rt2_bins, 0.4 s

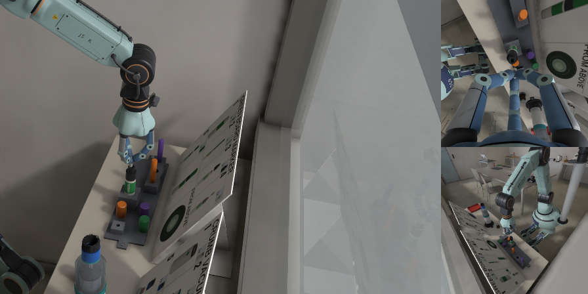R 404 222 177, -1 0 -100, 91 -43 0, 3, tips 0 -10 146, 8 5 146, -8 4 146. Camera 997 -640 1036, -31 73 -61, 86 49 15

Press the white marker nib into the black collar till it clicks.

0 125 138 126 128 128 129 255 128 126 129 130 129 130 125 130 130
